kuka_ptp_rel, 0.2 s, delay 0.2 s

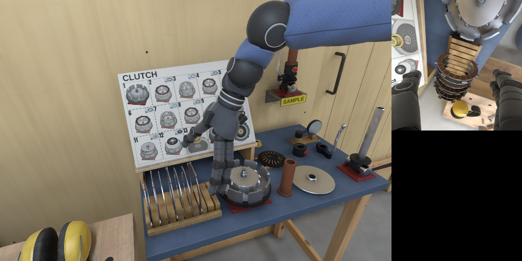R joints 106 26 -102 92 -59 14 -23, 869 48 169, 14 39 -91, -98 -5 -17, 152, tips 0 -92 177, 15 91 178, -15 90 178. Torso joints 602. Base. Camera 438 233 535, 80 -33 -50, -41 -91 -6

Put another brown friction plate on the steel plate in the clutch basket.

PTP_REL {A1 -0.55, A2 0.05, A3 -0.17, A4 0.15, A5 0.38, A6 -0.52, A7 -0.16}
